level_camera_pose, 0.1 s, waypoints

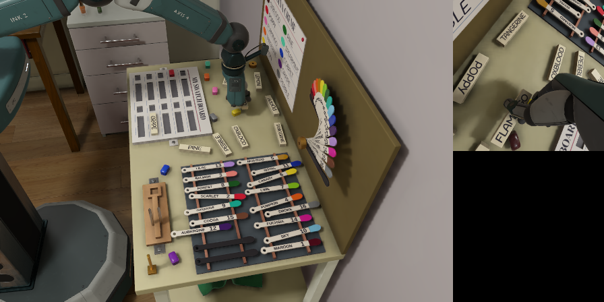R 45 795 924, 1 80 60, -1 60 -80, 0, tips 50 49 117, 20 43 119, 5 40 64. Base. Camera 1633, 1 75 67, 100 -2 0
R511699481501580560499560420000t500500500i500500500m500500500 B500500500

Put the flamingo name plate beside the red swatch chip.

R500699484503580560496560420000t494499502
